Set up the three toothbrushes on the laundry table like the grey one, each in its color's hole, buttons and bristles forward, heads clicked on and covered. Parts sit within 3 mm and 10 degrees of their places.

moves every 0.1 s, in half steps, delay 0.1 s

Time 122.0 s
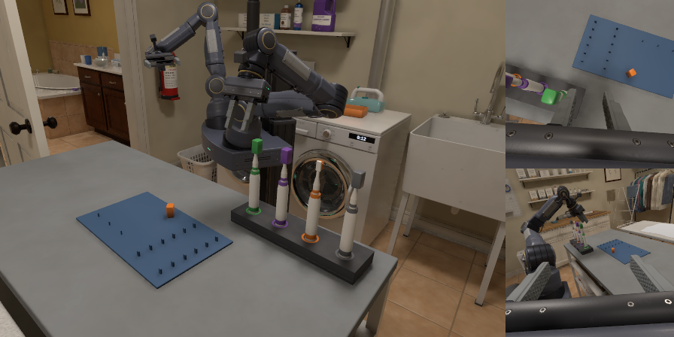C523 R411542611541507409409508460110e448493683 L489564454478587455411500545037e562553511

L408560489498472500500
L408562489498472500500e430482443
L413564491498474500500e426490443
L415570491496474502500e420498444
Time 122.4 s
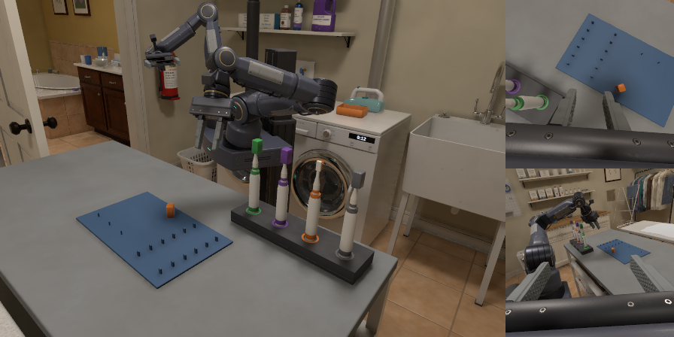C523 R411542611541507409409508460110e448493683 L471576451487586451404501527037e550548501

L423576492496472502500e420506448
L433582493496472502500e423518452
L445592494494472501500e427532455
L457596496494474501500e438540462
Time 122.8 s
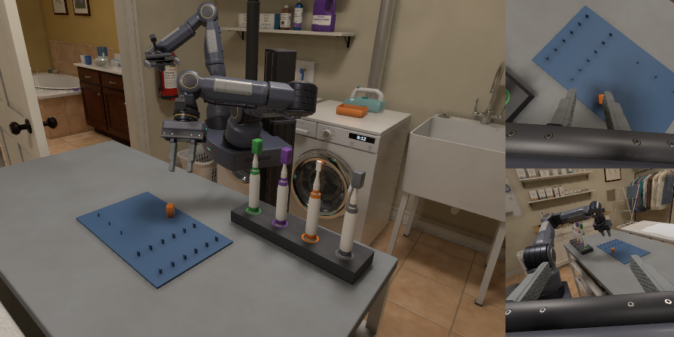C523 R411542611541507409409508460110e448493683 L454592449496585447400501508037e534549490

L474598499496480502500e453552471
L486592499496486502500e470554479
L496574502
L500548504500498500500
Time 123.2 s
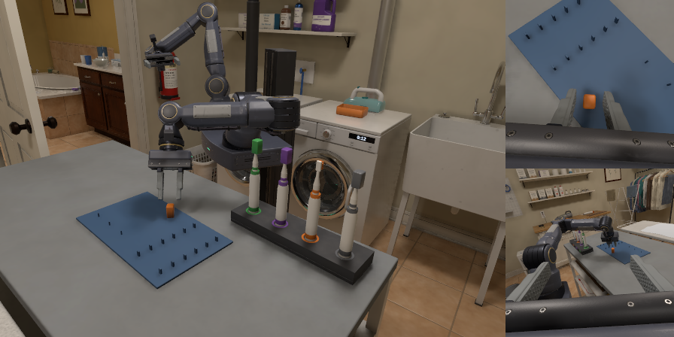C523 R410542611541507409409508460110e448493683 L448613448504583445400500493037e523559483

L502524504
hold
hold
L502498502
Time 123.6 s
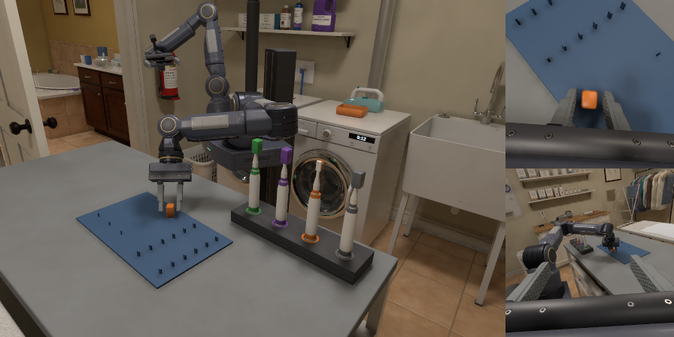C523 R411542611541507409409508460110e448493683 L448619448505583445400500492037e522562482

hold
hold
hold
L502498502
hold
hold
hold
L502498502500500500481
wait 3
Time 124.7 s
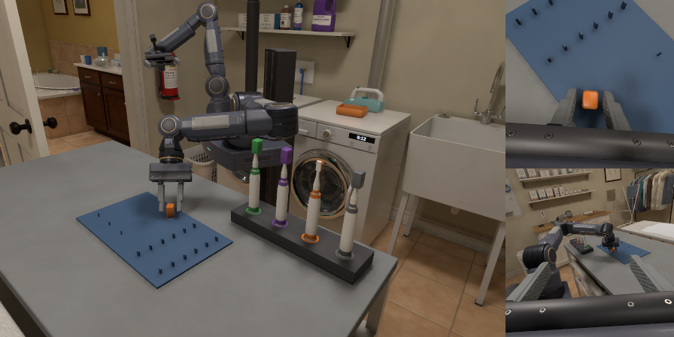C523 R411542611541507409409508460110e448493683 L448620448505583445400501492035e523562482

hold
hold
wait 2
L502472502
L504444502
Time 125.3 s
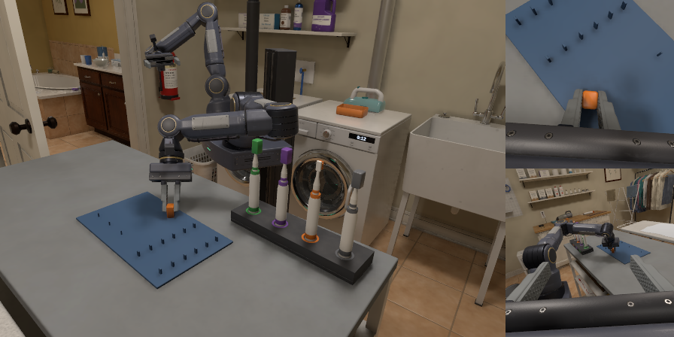C523 R411542611541507409409508460110e448493683 L448619448505583445400501492020e523562482

L512412499500506500500e520454514
L524394496502514500500e543446526
L545386489502522500500e562446538
L563386483504526500500e577454548
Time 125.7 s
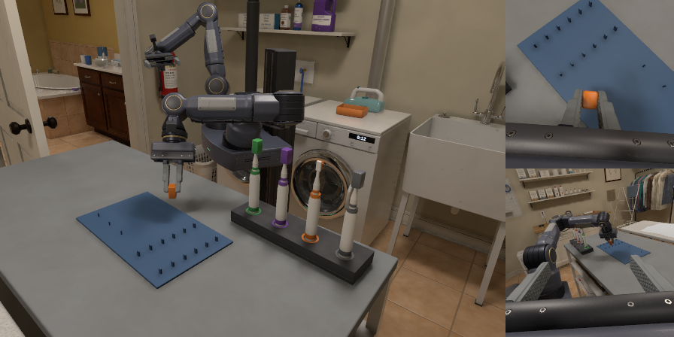C523 R411542611541507409409508460110e448493683 L451601447501584445400501499020e527554485

L580394478504526500500e586468555
L594404474502526500500e586484557
L602416473500526500500e584500558
L610424471500526500500e576510556
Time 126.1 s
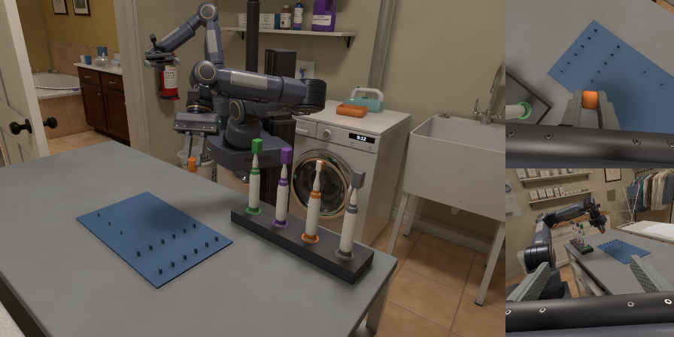C523 R411542611541507409409508460110e448493683 L468581443491585448401500517020e543547496

L613434468502526500500e566516551
L615438468500526500500e555518547
L615444468500526500500e544520538
L619446467498526500500
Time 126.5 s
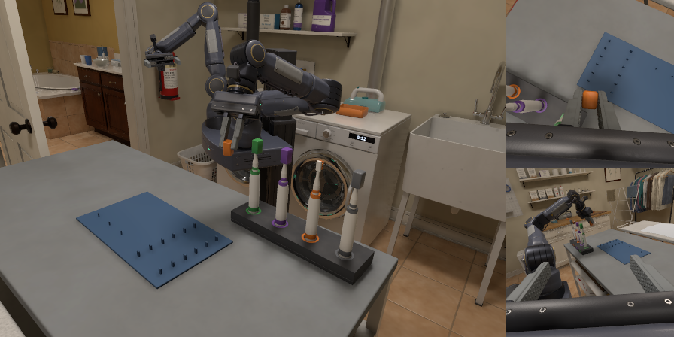C523 R411542611541507409409508460110e448493683 L491567436481585451406500535020e557549507

L619450467498526500500
L621456467498526498500
L621460467498526500500
L621468467496526500500
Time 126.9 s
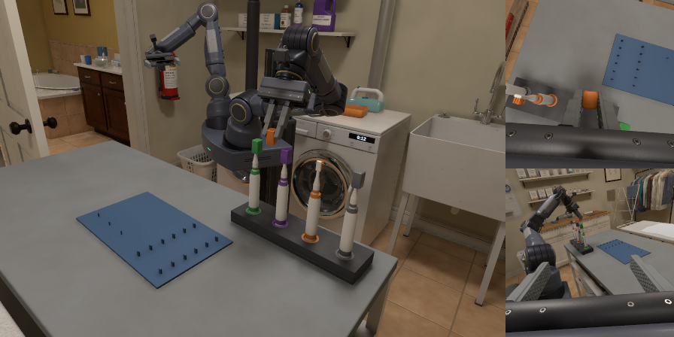C523 R411542611541507409409508460110e448493683 L515557429472585455414500552020e563552512

L616482470496524500500
L604498473496520500500
L574516480498512498500e498492502
L549526487498506498500e505498508
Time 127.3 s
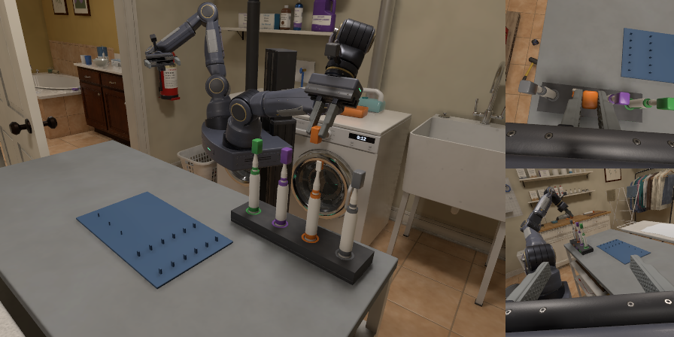C523 R411542611541507409409508460110e448493683 L538555423464583458423499564020e562551512

L524518496
hold
hold
hold
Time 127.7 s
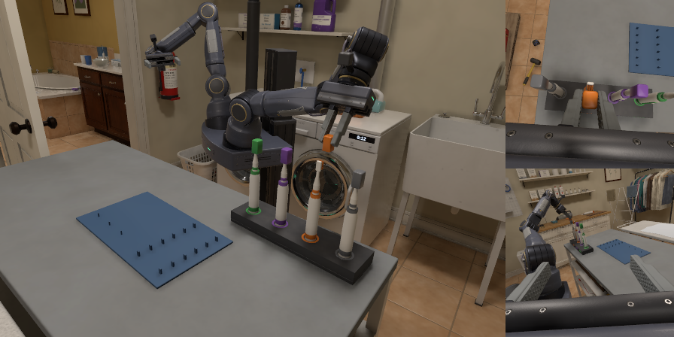C523 R411542611541507409409508460110e448493683 L543558422464583458425500566020e563551513

hold
hold
L496496502
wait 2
L498498502
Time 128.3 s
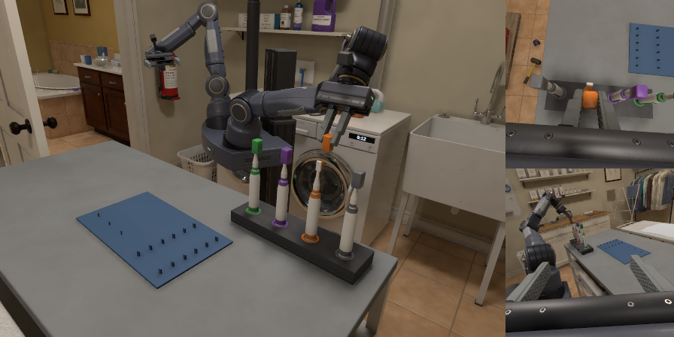C523 R411542611541507409409508460110e448493683 L542558422464583458424500565020e563551513

hold
L496498500
L489502489500502500500
L482506480
L480508478500502500500
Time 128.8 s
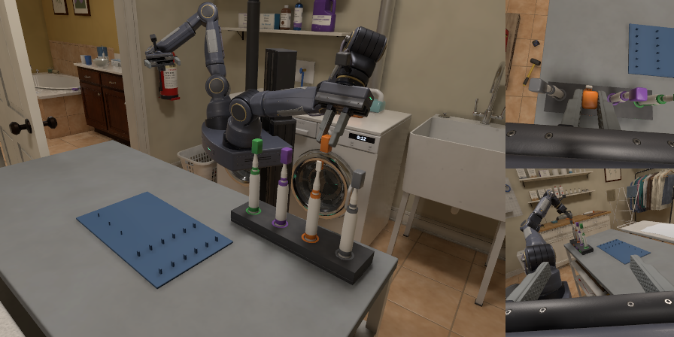C523 R411542611541507409409508460110e448493683 L541559420464583458425500566020e562551512

L484510484
L491514491
L498518498
L500526502
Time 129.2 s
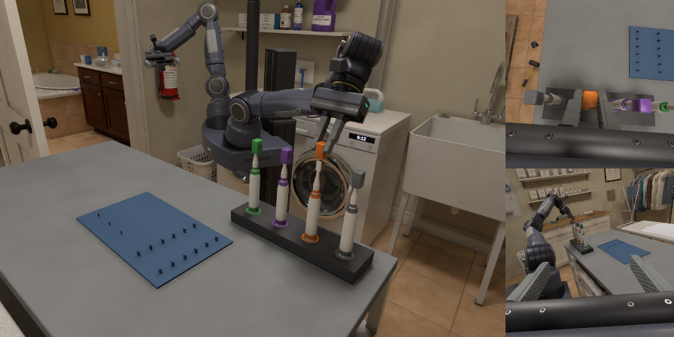C523 R411542611541507409409508460110e448493683 L538562417463583459425500567020e560552509

L500534504
L500538504
L500534502
L498520502
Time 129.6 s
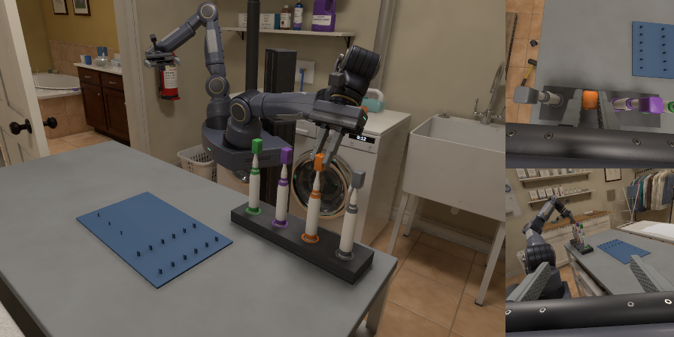C523 R411542611541507409409508460110e448493683 L538569417464583458425500566020e562556510

L498508502500502500500
hold
hold
L500500502500500500517
hold
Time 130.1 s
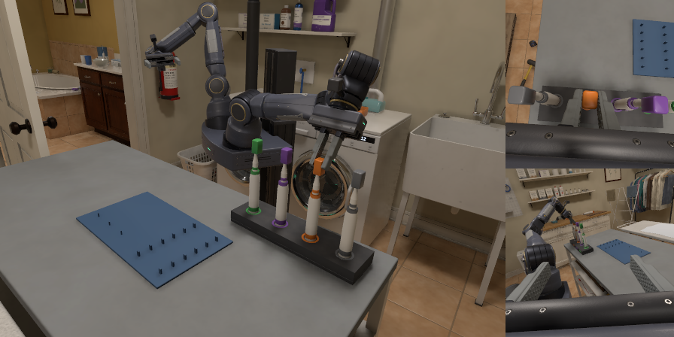C523 R411542611541507409409508460110e448493683 L538570417463583458426501567020e563558510

hold
hold
hold
hold
L507478513500500500528
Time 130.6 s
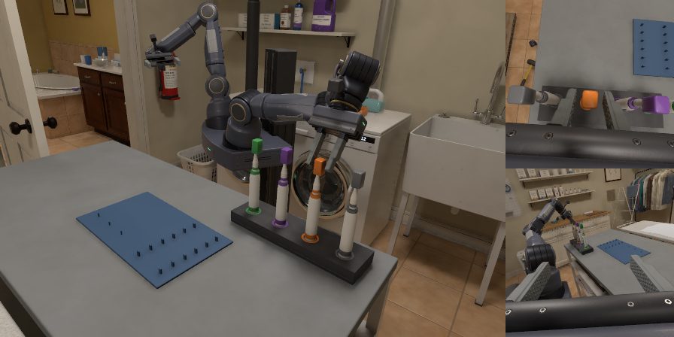C523 R411542611541507409409508460110e448493683 L538571417463583459426500567037e563558510

L519456524
L534436541
L543428550
L548428557e511470527
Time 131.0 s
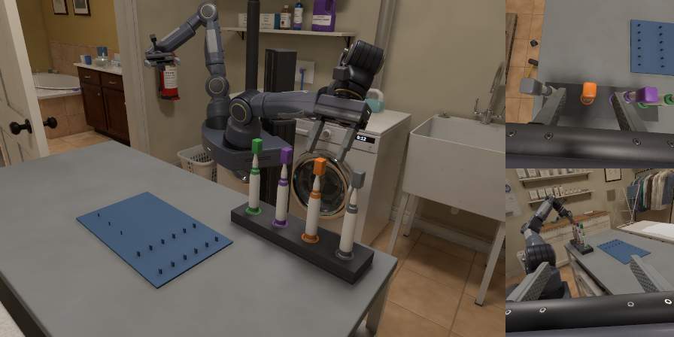C523 R411542611541507409409508460110e448493683 L542563421463583459426500567065e564554513

L546434556e505488514
L539448546e503498506
L528464533e500500500
L516482518e500498500
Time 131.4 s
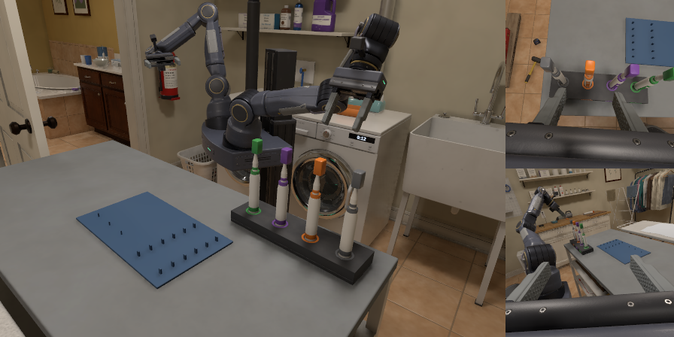C523 R411542611541507409409508460110e448493683 L551550432463583458426500567065e566550517

L505494508e498502498
hold
hold
hold
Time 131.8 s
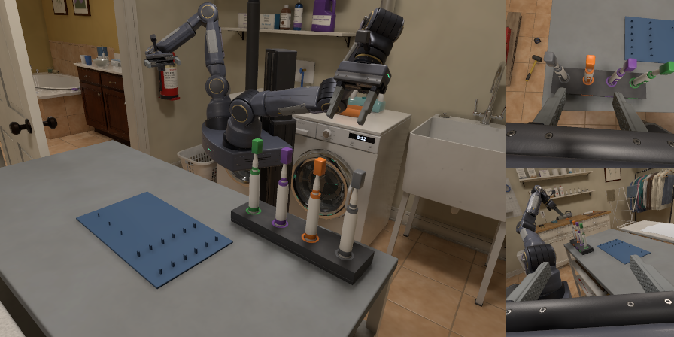C523 R411542611541507409409508460110e448493683 L553548434463583459426500567065e565551517

L498498502
hold
hold
hold
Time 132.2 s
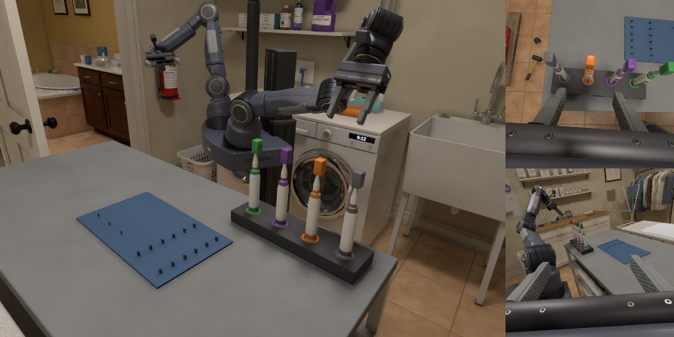C523 R411542611541507409409508460110e448493683 L553548434463583459426500567065e565550516

hold
hold
hold
hold
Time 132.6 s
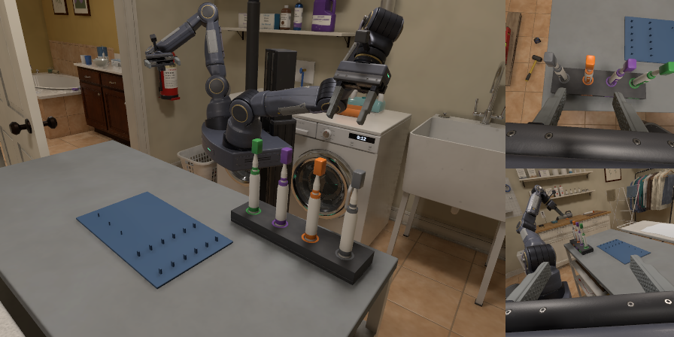C523 R411542611541507409409508460110e448493683 L553548434463583459426500567065e565550516

done
